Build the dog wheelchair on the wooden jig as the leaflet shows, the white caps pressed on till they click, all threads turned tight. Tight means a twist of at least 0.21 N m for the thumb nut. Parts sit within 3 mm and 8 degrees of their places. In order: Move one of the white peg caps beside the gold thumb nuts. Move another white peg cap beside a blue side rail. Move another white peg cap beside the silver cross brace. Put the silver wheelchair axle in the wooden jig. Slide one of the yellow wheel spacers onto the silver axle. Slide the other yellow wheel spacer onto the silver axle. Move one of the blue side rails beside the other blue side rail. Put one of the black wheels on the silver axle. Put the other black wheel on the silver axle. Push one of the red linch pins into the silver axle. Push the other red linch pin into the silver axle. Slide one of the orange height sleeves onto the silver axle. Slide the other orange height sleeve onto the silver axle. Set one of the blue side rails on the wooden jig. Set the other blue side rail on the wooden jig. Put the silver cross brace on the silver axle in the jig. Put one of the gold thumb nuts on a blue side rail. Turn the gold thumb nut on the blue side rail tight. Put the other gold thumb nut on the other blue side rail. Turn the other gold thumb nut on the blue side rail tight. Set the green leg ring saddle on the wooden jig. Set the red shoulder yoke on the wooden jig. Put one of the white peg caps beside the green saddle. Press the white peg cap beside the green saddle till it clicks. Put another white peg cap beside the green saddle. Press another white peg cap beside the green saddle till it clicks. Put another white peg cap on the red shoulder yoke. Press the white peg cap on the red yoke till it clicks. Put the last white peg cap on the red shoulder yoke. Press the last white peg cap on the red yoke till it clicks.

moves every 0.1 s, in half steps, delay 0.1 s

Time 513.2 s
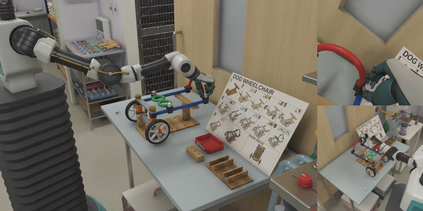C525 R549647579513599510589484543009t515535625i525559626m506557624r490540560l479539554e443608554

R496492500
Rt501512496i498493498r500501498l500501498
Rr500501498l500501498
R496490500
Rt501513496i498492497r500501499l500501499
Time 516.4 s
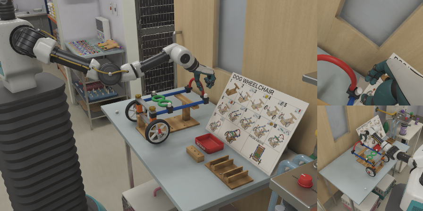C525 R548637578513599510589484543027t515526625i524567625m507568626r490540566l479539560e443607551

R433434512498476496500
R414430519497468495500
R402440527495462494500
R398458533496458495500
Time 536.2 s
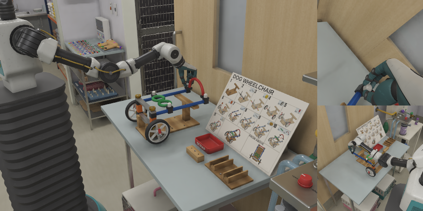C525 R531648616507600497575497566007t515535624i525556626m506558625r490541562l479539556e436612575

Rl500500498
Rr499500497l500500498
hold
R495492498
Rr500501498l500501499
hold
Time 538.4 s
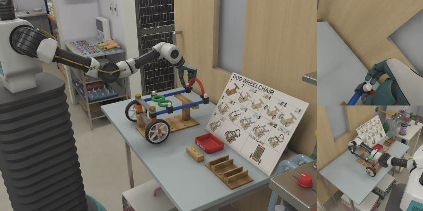C525 R531647616507600496575497566027t515526624i524569626m506568626r490541563l478539556e436612575

R496484502r500500502l501500502
R494468501r500499503
R488446497r500499501l500500502
R480430490r500499501
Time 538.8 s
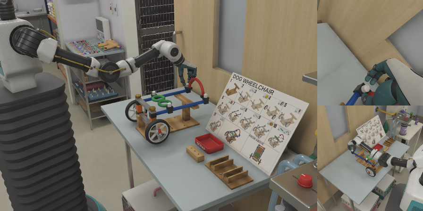C525 R531644616507600497575497566026t515527624i524567625m507567626r490541566l479539558e436611575

R465424477l500500501
R449426462t500496500i500504500m500504500
R439430451t500484500i500515500m500516500
R438430448t500473500i500527500m500526500
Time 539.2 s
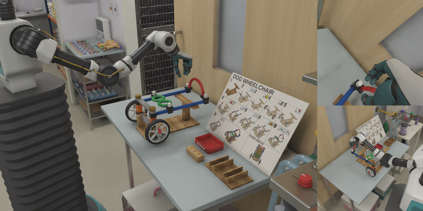C525 R523630611508600497575496566030t515525624i524569625m507569626r490540566l479539559e436615570

R438430448t500468499i500533499m500533500
R438432448m500525499
R446442457t500485498
R458456467t500494499i500503499
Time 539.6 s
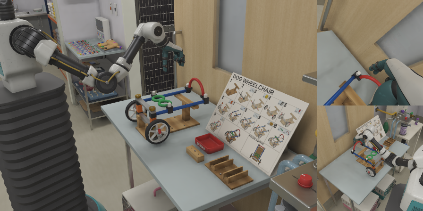C525 R511617600508600497575496565096t515492624i524604625m507604626r490540566l479539559e435619559

R474472483
hold
R496494500
hold
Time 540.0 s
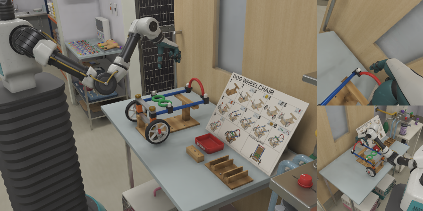C525 R507612597507600496575497566096t515488623i524606624m507606625r490540566l479539559e436619553

hold
hold
hold
hold
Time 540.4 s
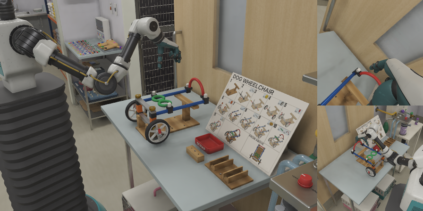C525 R507612597507600497575497566096t515488623i524606624m507606625r490540566l479539559e436618553

hold
hold
hold
hold
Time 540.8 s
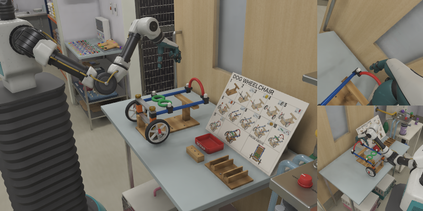C525 R507612597507600496575497566096t515488623i524606624m507606625r490540566l479539559e436618553

done
